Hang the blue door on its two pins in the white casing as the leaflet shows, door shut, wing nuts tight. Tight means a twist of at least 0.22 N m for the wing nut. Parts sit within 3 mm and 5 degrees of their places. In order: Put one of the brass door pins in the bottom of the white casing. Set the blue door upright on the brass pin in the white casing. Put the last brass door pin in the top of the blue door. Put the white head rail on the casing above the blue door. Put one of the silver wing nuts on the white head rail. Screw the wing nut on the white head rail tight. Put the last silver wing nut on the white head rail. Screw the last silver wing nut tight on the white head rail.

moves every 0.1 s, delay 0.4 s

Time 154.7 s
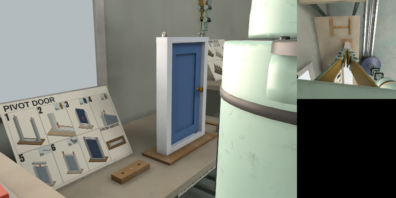C513 R560488543500600501564501423007e559339445

hold
hold
hold
R501506500
R501513500
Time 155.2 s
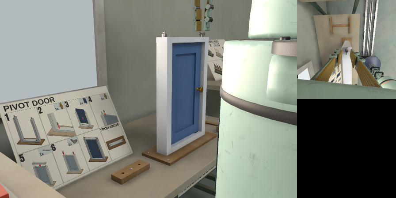C513 R559488539499600501564501423034e558336442

R500515500
R500511499
R500506499
hold
hold
R500500499500500500466
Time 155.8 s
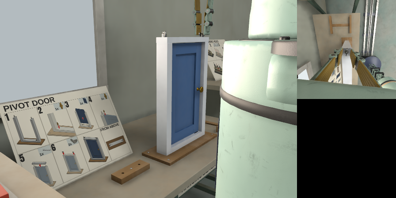C513 R559493539499600500564501423034e558338444

R500500500
hold
hold
hold
hold
R500500500500502500500
